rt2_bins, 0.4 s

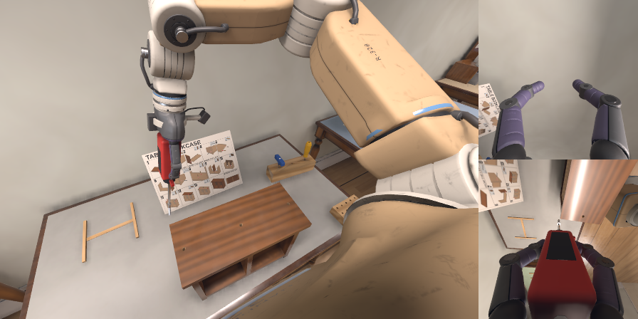R 422 -124 498, 2 27 -96, -99 15 2, 34, tips 0 -24 145, 0 27 146. L 512 132 723, 97 -24 -1, 1 1 100, 47, tips 0 32 146, 0 -31 146. Base. Head -40 44. Camera 80 -53 821, 55 -46 -70, -64 -77 0

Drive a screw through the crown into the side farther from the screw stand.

0 78 165 132 95 131 120 215 128 128 128 128 128 128 128 129 128 128 128 128 161 128 128 128 128 128 128 128 128 128 128 128
